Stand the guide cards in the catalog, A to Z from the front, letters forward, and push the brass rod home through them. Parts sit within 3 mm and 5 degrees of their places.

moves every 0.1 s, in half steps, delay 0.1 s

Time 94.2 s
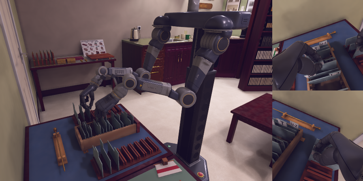C524 R432625476513594468413495450000t515540624i523554625m507554625r490540561l480539555e514596542 L457620444478593528582502558000t515460624i524448626m506446625r490457556l478458551e566595451

R503458499 L502536501
R503454499t502513495i499494498r500501497l500500498 L502528501
R502458501 L502518501
R502472501r500501498l500501498 L502510501
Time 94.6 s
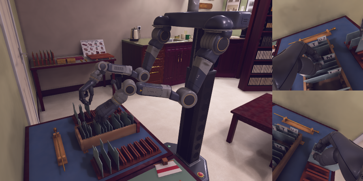C524 R432616476513594468413495450000t515540624i523554625m506553625r490541558l479539553e512595541 L457627444478593528582502558000t515460624i524448626m506446625r490457556l478458551e567596452

hold
hold
Ri499493497r499501499l500501499
Lt502489496i499506497m500505498
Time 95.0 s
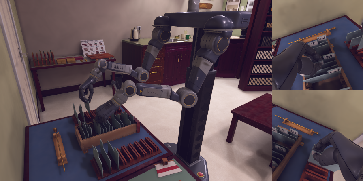C524 R432615476513594468413495450000t515540624i524554625m506553625r490542557l478540551e512595541 L457627444478593528582502558000t515460624i524448626m506446625r490457556l478458551e567596452

R503490499 Lt501496499i500502499m500502499
R504480496498500499500 Lt500501500i500499500m500499500
R506466492 Lt500502500i500498500m500498500
R509456491498500499500 L502498501t500503500i500497500m500496500
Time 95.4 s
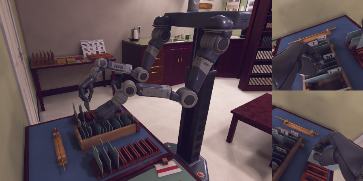C524 R432611475513594467413495450000t515540624i524553625m506554625r490542556l478541551e511594541 L457627444478593528582502558001t515462624i524447626m506445625r490457556l478458551e567596452

R510450489 Lt500504500i500496500m500495500
R513450487498500499500 L503494499t500505500i499492500m500495500r500502503l501502502
R522456482496500498500 L503480499i500494500r500501503l500501503
R531462478496498500500 L503466499499502502500i500496500r500502506l500502506
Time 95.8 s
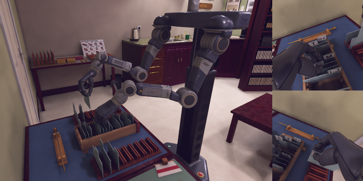C524 R435601472514593466413495451000t515540624i524553625m506554625r490542556l478541551e509592539 L457625444478593528582502558012t515467624i524440625m506439625r490458558l478460553e567596452

R544468470496498500500 L504454496r500501503
R556476463496500498500 L509448487499502502500l500500503
R563486460 L519456462r500500502l501500502
R567496460496500498500 L531472437500504500500
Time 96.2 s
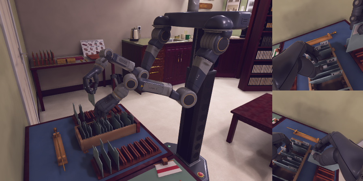C524 R446595464514592463413494450000t515540624i524553625m506554625r490542556l478541551e512594537 L459615440477593528582503557014t515468624i524438625m506439625r490459562l478460558e567595450

R567498460 L540488419498504499500r500500502
R567500460496500498500 L545496409497504501500r500500502l500500501e521500472
R567500460496500498500 L546498407499504502500r500500502
R565502459496500498500 L545498409500504500500r500500502
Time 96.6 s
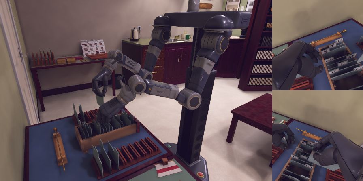C524 R463596454516591460413493451000t515540624i524553625m506554625r490542556l478541551e518596536 L470614418478593528584504554014t515468624i524438625m506439625r490459565l478461559e571596445

R562510461496500498500 L544498408498504499500
R555520465 L544498408497504501500r500501501
R544530470497498501500 L544498408
R532538476 L544502412500502500500
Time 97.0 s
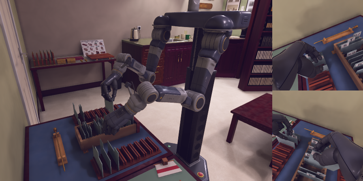C524 R473600447516590459413493450000t515540624i524553625m506554625r490542556l478541551e524598537 L478614399478594528586505552014t515468624i524438625m506439625r490460566l478461559e573595439

R521548481498500499500 L535510430498504499500
R514550485 L523520453
R507542495 L512536475
R503530499 L504546488
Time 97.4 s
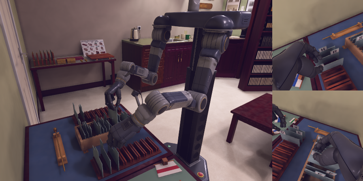C524 R476610443516589458413493450000t515540624i524553625m506554625r490542556l478541551e527600539 L484619387479594527587505550014t515468624i524438625m506439625r490460566l478461559e573593435

R501522503 L501544498
R501514503 L501534503499500502500
L501520503
R501500503
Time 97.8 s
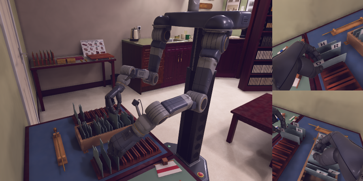C524 R476614443516589458413493450000t515540624i524553625m506554625r490542556l478541551e528600540 L484627387478594527587505550014t515468624i524438625m506439625r490460566l478461559e574594436

hold
R501500503
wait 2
L500498504
hold
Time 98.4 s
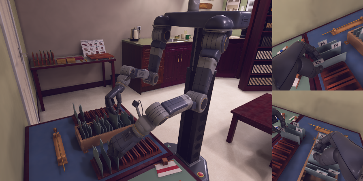C524 R476614443516589458413493450000t515540624i524553625m506554625r490542556l478541551e528600540 L484627387478594527586505550014t515468624i524438625m506439625r490460566l478461559e574594436

hold
hold
R500498504504504504500 Lt500496500i500505500m500505500
R499498506508506506500
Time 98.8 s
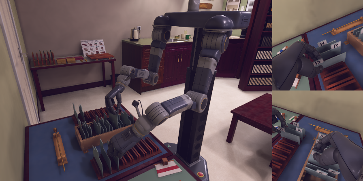C524 R476614443515590459413492451000t515540624i524553625m506554625r490542556l478541551e528600540 L484627387478594527586505550012t515467624i524439626m506440626r490460566l478461559e574594436

R503500499510504507500 Lt500496500i500506500m500505500
R505506494510502507500 Lt500496500i500506500m500505500
R506510492507500504500 L499498502t500496500i500506500m500505500
R505510494504500502500 Lt500496500m500505499
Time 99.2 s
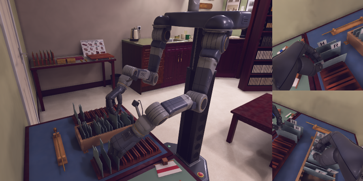C524 R476616442510593466412492452000t515540624i524553625m506554625r490542556l478541551e528600538 L483627387478594527586505550001t515463625i524447626m506447626r490460566l478461559e574594436

R504506497 Lt501497499i499502499m500502499
R502502501 Lt501491497i498504498m500504498r500499498l501500499
Lt502485494i498507497m500506496r500500497l501500497
Lt502485494m499507496r500500497
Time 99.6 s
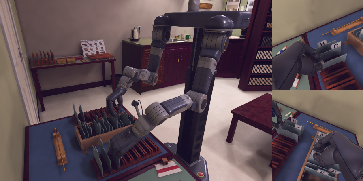C524 R477617442510594466412492453000t515540624i524553625m506554625r490542556l478541551e528599538 L483627387478594527586505550000t515461624i523448626m506447626r490460564l479461558e574594436

Lt502485495i498509497m499508496r500500497l501500497
Lr500500497
R501506503 L502494501r500500497l500500498
R501522503 L500490500t502485494r500500497l500500498
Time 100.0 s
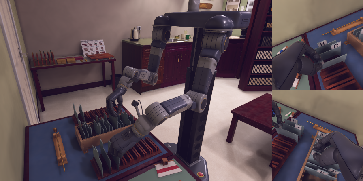C524 R476617442510593466412492453000t515540624i524553625m506554625r490542556l478541551e528600538 L483627387478594527587505550000t515461624i524448626m506448625r490460561l479460555e574594436

R501534503 L500478500
R501538503 L501462503r500499497l500499498
R501532503 L502454501
R503524504 L502452501
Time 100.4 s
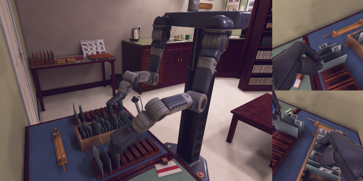C524 R476625442510594466412492452000t515540624i524553625m506554625r490542556l478541551e529600540 L483620387478594527586506550000t515461624i523448626m506448625r491459558l479460552e573593435

R501514503 L501462503r499499499l500499499
hold
hold
Lr500499499l500499499
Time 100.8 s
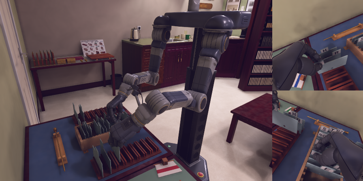C524 R476627442510593466412492453000t515540624i524553625m506554625r490542556l478541551e530600541 L483615387478594527586505550000t515461624i523448626m506448625r490459557l478459552e572592434

hold
Rt500506498i499497499m500497499 L499492502
Rt501500500i500499500m500499500 L498482504
Rt500499500i500502500m500501500 L498464508
Rt500498500i500503500m500503500 L496446512498500499500
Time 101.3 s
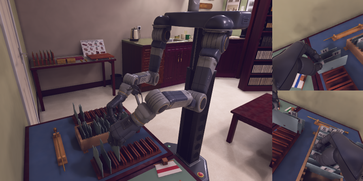C524 R476627442510594466412492453000t515539624i524554625m506554625r490542556l478541551e530600541 L483613387478594527586505550000t515461624i523448626m506448625r490458556l478458551e572592434

R501498503t500497500i500504500m500504500 L495432515
R501496503t500495500i500505500m500506500r500499502l500499501 L494430517498498499500
R501488503500498500500i500504500r501497503l501498505 L496432527
R502472501t500497500r500499506 L499440542498500499500
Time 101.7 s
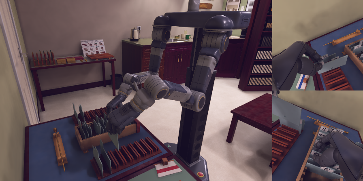C524 R476626442510594466412492452009t515535624i524559625m506559625r490541557l478540552e530600540 L482599390479594526586506551000t515461624i523448626m506448625r490458556l478458551e568589432

R498456504r500500504 L503454557498500499500
R494448508r500499503l500500502 L506470574
R473452522501500498500r500500502l500500502 L508484587498498499500
R446468540r500500502 L510494592
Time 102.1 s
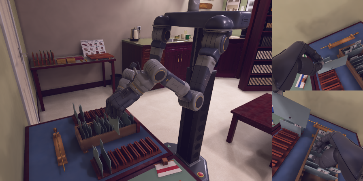C524 R475617443510594466413492452013t515533624i524561625m506561625r490540563l479539556e527599538 L482590404479595524586506551000t515461624i523448626m506448625r490458556l478458551e569592436

R427484553i500501500r500500502l500500502 L511498590498500499500
R414492560500498500500r500500502 L511500590498500499500t501485495r500499500
R411496563r500500502l501500502 L511500590
R412498564501500498500 L511500590498500499500
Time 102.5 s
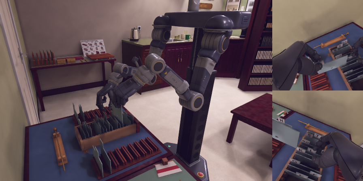C524 R455614456511594467413493451013t515533624i524561625m506561625r490540565l478539559e522598539 L484590426479595522585507552000t515461624i523448626m506448625r490457556l478458551e572596444

R412498564 L511506586
R412498564 L509516580
R412498564502498501500 L507532566500500500500
R412498564 L503546548
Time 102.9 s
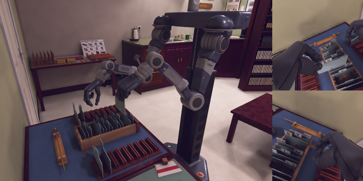C524 R438614469512594467413494451013t515533624i524561625m506561625r490540566l479539560e513595540 L486592442479595522585507552000t515461624i523448626m506448625r490457556l478458551e577599451

R421504555 L500558531
R438512543500500500500 L498570517500500500500
R459526529 L497566510
R479544514 L499550506
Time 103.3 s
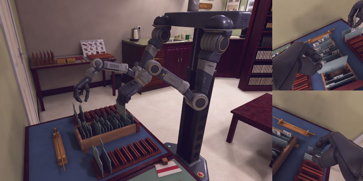C524 R422616480513594468414495450013t515533624i524562625m506561625r490540566l479539560e505591541 L485606448480596521585507552000t515461624i523448626m506448625r490457556l478458551e585602456

R493548505 L500534504
R499544502 L499522506
R503528499 L499512506
R503512499 L501504503
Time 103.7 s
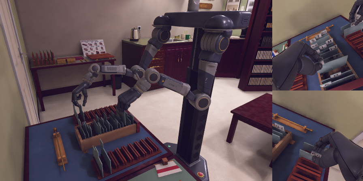C524 R419626481513594468414495450013t515533624i524562625m506561625r490540566l479539560e506591541 L485614450479595521585507552000t515461624i523448626m506448625r490457556l478458551e588602457

R503500499500500500500
hold
hold
R502498501
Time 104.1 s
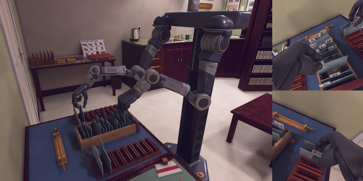C524 R419627481513594468414495450013t515533624i524562625m506561625r490540566l479539560e506591541 L485614450479595521585507552000t515461624i523448626m506448625r490457556l478458551e588602457

hold
L503498499
L504498497
hold
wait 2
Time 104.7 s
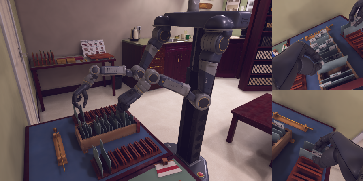C524 R419627481513594468414495450013t515533624i524562625m506561625r490540566l479539560e506591541 L485614449479595521585507552000t515461624i523448626m506448625r490457556l478458551e588602457

Rt500503500i500495500m500495500 L501500503502498501500
L500500504504498502500
Rt500503500i499495500m500495500 L504504500507500504500
R500498500t500503500i499495500m500495500 L507510495511500505500
Rt500503500i500495500m500495500 L507512490
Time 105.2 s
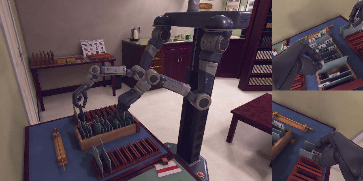C524 R419627481513594468414495450004t515536624i524556625m506555625r490540566l479539560e506591541 L485615449477594526584506553000t515461624i523448626m506448625r490457556l478458551e590603458

Rt500503500i500495500m500495500 L507512490503500504500
Rt500499500i500499500m500499500 L504506496503500504500
R503498499t500506498i499498499m500498498r500500499l500500499
Rt501512496i499496498m499495497r500500497l500500497
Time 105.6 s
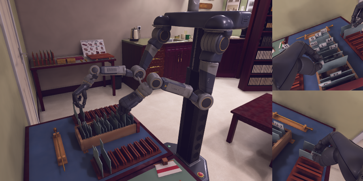C524 R419627481513594468414495450001t515536624i524553626m506553626r490540566l479539560e506591541 L486617448475593528584507553000t515461624i523448626m506448625r490457556l478458551e592603459

Rt502516494i498494497m499493496
Rt501514495r500500497l501500497 L502500501
R502492501i498493497r500500497l501501497 L502514501
R500484500r500500497 L504528502
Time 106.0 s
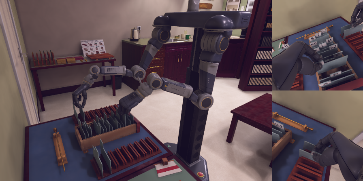C524 R419627480513594468414495450000t515539623i523553625m506552625r490540562l479539556e506591541 L485617448475593528584507553000t515461624i523448626m506448625r490457556l478458551e592603459

R500470500r500500497l500500498 L504536502
R502458501r500500497l500500498 L503536499
R502454501 L503530499
R502458501 L500520500
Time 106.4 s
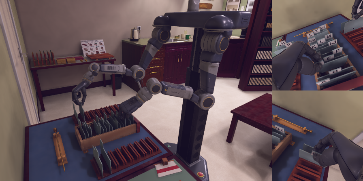C524 R419620480513594468414494450000t515539624i523552625m506552625r490540559l479540553e504590540 L486625448475593528584506553000t515461624i523448626m506448625r490457556l478458551e595603461

R502474501r500501498l500501499
R502490501
hold
R503498499r499501499l500501499
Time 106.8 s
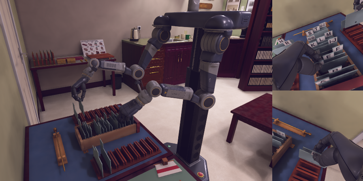C524 R419615481513594468414495450000t515539624i523552625m506552625r491541557l479541552e503589540 L485627448475593528584507553000t515461624i523448626m506448625r490457556l478458551e595603461

Lt501485494i499508497m500507497
hold
Rr500502499
R503498499
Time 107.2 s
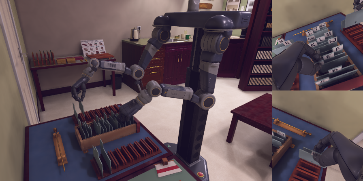C524 R419615480513594468414495450000t515539624i523552625m506552625r490542556l478541551e503589540 L485627448475593528584506553000t515461624i525448626m507447626r490457556l478458551e595603461

hold
L502500501
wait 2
R503492499 Lt500492498i499503499m499504498
R504482497 Lt500501500i500501500m500501500
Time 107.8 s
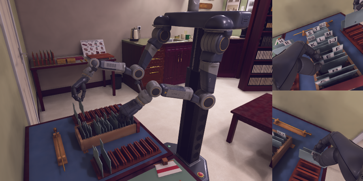C524 R419615480513594468414495450000t515539624i523552625m506552625r490543556l478541551e503589540 L485627448475593528584507554000t515461624i525448626m507447626r490457556l478458551e595603461

R506468492502500501500 L502498501t500501500i500499500m500498500
R508456488e487492500 Lt500502500i500497500m500497500
R512446484502500501500 L502498501t500503500i501493501m500496500
R517442479504500502500 L502494501t500507500i500490500m500492500r500501502l500501501
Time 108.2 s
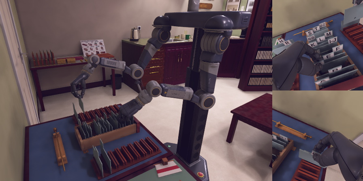C524 R421604477512594469414495450000t515539624i523552625m506552625r490543556l478541551e501588540 L485627448475593528584506553006t515465624i526443627m507443626r490457556l478458551e595603461

R525450468 L502482501498500499500t500505500i499493499r500503503l501502505
R529460459504500502500 L503468499t500502500i498497499m499496500r500502506l500501503
R535472448 L501450498r500501504l501502505
R541484444502500501500 L500440496m500500499l500501504
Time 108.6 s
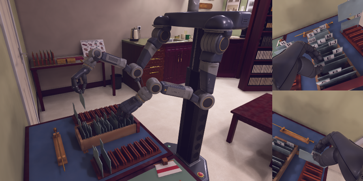C524 R428597467511595471414495450000t515539624i523552625m506552625r490543556l478541551e500586535 L485618448475593527584507553015t515468624i524438626m506438626r490460562l479460556e593603460

R542492443501500503500 L493446479501502498500r500500502
R543498441501500503500 L485460459r500500502l500500502
R543500441504500502500 L474478436498502499500r500500502
R543500441 L468490417498502499500r500500502l501500501
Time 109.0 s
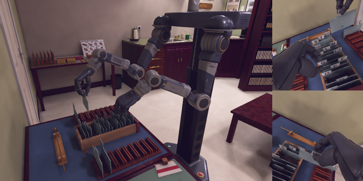C524 R436596456510596473414494450000t515539624i523552625m506552625r490543556l478541551e503586531 L482611439477593527585506552015t515468624i524438626m507438625r490460564l478461559e584602454

R542502443502500501500 L466496407r500500502e453480450
R541508444 L464498406498502499500r500500502
R537514452501500503500 L463498408
R531524460 L464496411
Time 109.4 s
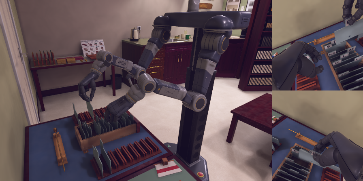C524 R444598443509596474414494450000t515539624i523552625m506552625r490543556l478541551e506586526 L473611418478594527586505551015t515468624i524438626m507438625r490460566l479461559e574597443

R523536471502500501500 L469500415498502499500
R515544479 L470508425
R512546486 L479522447
R508542493 L489534472
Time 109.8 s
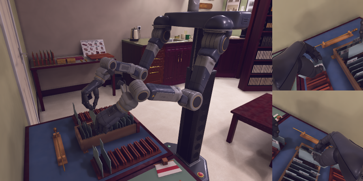C524 R448609437508596475414495450000t515539624i523552625m506552625r490543556l478541551e508587525 L467615401479594527587504550015t515468624i524438626m507438625r490460566l479461559e566590435

R506532496 L496546491
R505524498 L498554499
R504516497 L501548503
R502510496 L501534503
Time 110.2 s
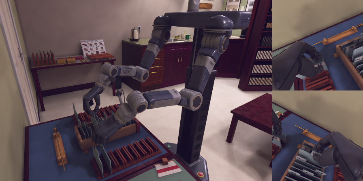C524 R449614436508596475414494450000t515539624i523552625m506552625r490543556l478541551e510588525 L466624400479594527586505550015t515468624i524438626m507438625r490460566l479461559e567591436

R503506499 L501516503
L502504501
R501498503
hold
L501498503
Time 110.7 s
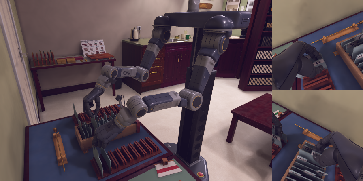C524 R449615436508596475414494450000t515539624i523552625m506552625r490543556l478541551e510588525 L466627400479594527586505550015t515468624i524438626m507438625r490460566l479461559e567591436

hold
R501498503 L500498504
R500498504
hold
R501498503
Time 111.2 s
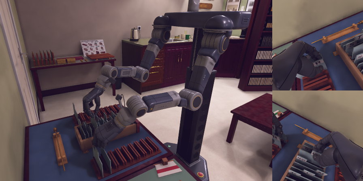C524 R448615436508596475414494450000t515539624i523552625m506552625r490543556l478541551e510588526 L466627400479594527586505550015t515468624i524438626m507438625r490460566l479461559e567591436

L501498503
hold
R503498499498500499500 Lt500495500i500506500m500504500
R504498496496500498500
R504500497493498496500 Lt500495500i500506500m499505500
R499504506489498495500 Lt500495500i500506500m499505500
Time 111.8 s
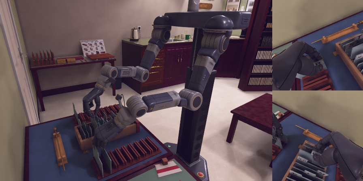C524 R449615435510596472414494449000t515539624i523552625m506552625r490543556l478541551e510589526 L466627400479594527586505550005t515463625i524444626m507442625r490460566l479461559e567591436

R496506512491500496500 Lt500495500i500506500m500505500
R496508512493500496500 Lt500495500m500505500
R498506508 Lt500497499m500500499
Lt501491497i498506498m500502499r500500499l500500499
